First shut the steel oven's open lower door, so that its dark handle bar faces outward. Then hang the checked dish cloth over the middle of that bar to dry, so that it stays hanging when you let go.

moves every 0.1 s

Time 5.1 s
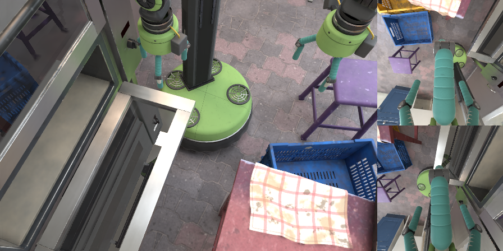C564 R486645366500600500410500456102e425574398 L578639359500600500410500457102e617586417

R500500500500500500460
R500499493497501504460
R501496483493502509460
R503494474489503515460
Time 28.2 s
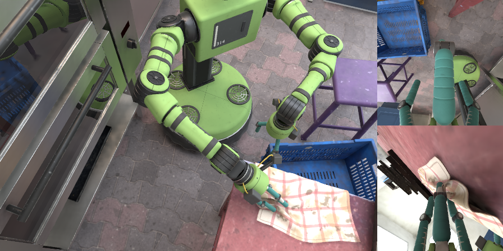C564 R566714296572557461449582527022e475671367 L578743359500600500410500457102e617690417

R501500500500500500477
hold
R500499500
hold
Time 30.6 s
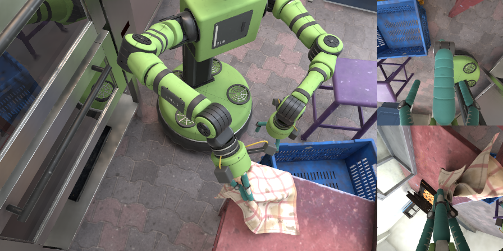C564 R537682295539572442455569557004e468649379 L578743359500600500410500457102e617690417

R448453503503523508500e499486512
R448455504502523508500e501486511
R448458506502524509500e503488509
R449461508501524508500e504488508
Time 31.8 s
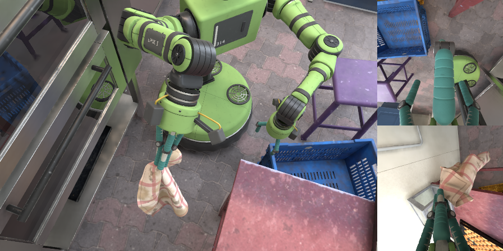C564 R485644305468573440496562578004e470637390 L578743359500600500410500457102e617690417

R453472520496522509500e500496504
R455472522496522509500e500498503
R456473523495522509500e499497505
R457473525494522509500e497495506
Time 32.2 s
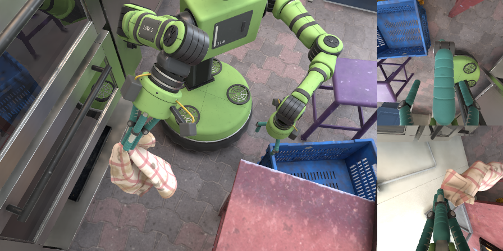C564 R469634312447566447509566574004e469636392 L578743359500600500410500457102e617691417

R458474526494522509500
R459475527493522510500
R460475528493522510500
R461475529493521510500
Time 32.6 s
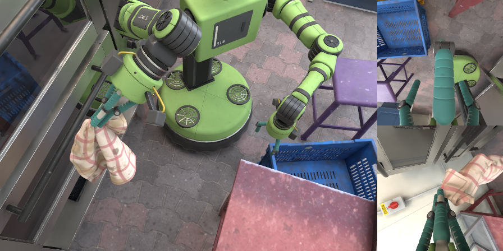C564 R455626321428556458519574565004e467634395 L578743359500600500410500457102e617690417

R461475530493521510500
R461477530493520511500
R462479528493520513500
R463482525494519514500
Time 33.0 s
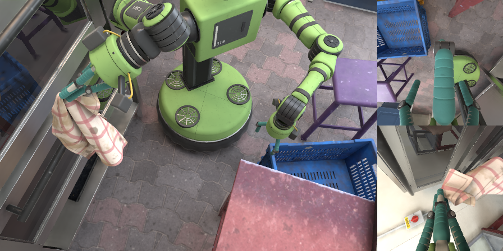C564 R442618331414543473524581553003e465632398 L578743359500600500410500457102e617690417

R464486521496518516500
R465490518498516518500
R466493515499515519500e484503507
R467495514499514520500e484503507
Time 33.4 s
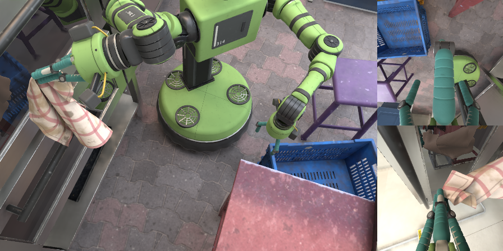C564 R430614338403524490517587546003e460633400 L578743359500600500410500457102e617690417

R468496512500513520500
R469498510501512520500
R469498509501512521500
R470499509501512521500
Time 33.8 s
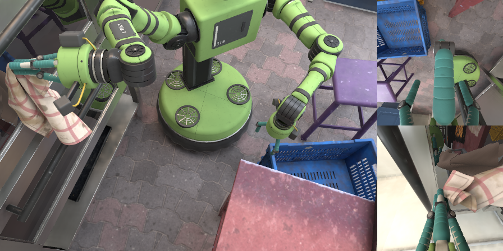C564 R419612342400500504502589545003e455635402 L578743359500600500410500457102e617690417

R470500510501513521500
R472502510501512520500
R479513507501509515500e489507501
R486524504501505509500e496500504
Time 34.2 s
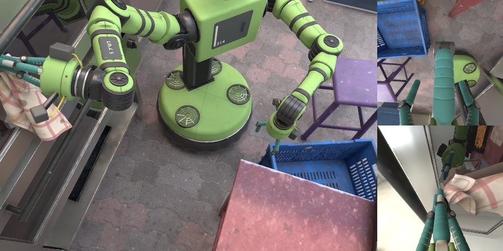C564 R409613345404477518488588547003e449638402 L578743359500600500410500457102e617690417

R493534502502503503500e504495505
R497538502505502499500e507493504
R499539501510502494500e507494502
R500538500515503491500e505496501
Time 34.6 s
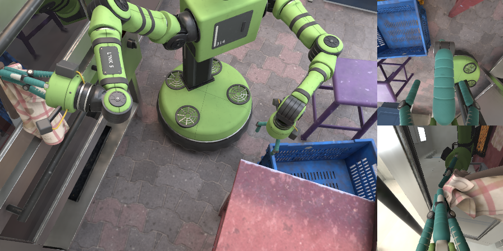C564 R408625345405475519487585552003e451636403 L578743359500600500410500457102e617691417

R500537500519503490500e503498499
R501535500521504489500e502500498
R501535500522503489500e501501497
R501534499522503489500e501502496
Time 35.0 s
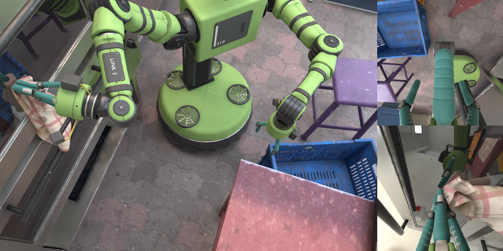C564 R408638345403482517499571570003e451636403 L578743359500600500410500457102e617690417

R501534499522503490500e500503495
R501534499521503490500e500504494
R501534500521504489500e500505493
R502534500521504489500e500505492
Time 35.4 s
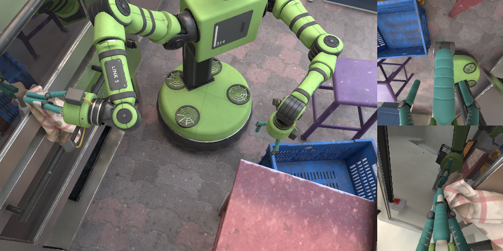C564 R408649345402489517509551585003e451637401 L578743359500600500410500457102e617690417

R502534500522503489500e500506491
R502534499521503490500e503504491
R501533500521503490500e504505491
R501530500519503491500e503505491
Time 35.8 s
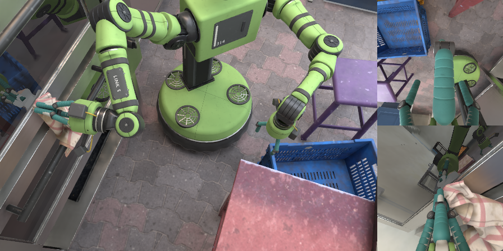C564 R409661345402496519518527595003e452639398 L578743359500600500410500457102e617690417

R501521500513502493500
R500511500
hold
hold
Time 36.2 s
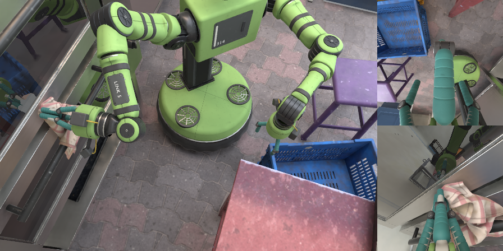C564 R409666345402500521521515597003e452640397 L578743359500600500410500457102e617690417

hold
hold
hold
hold
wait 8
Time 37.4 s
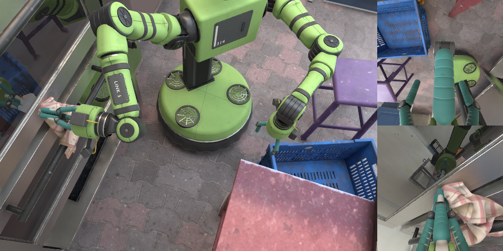C564 R409666345402500521521515597003e452640397 L578743359500600500410500457102e617690417

R499487500501500501500
R498474500501500502500
R498461500501500503500
R498455501501500503500
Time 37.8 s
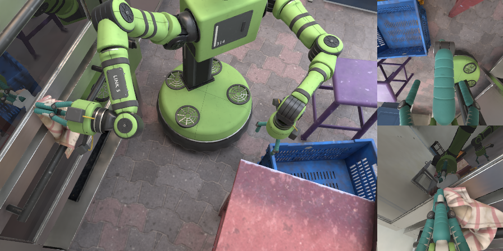C564 R409657345402498521520514597003e453638398 L578743359500600500410500457102e617690417

R497452501501499503500
R497453501501499503500
R498457500501499503500e503493508
R499465500501500503500e502496505
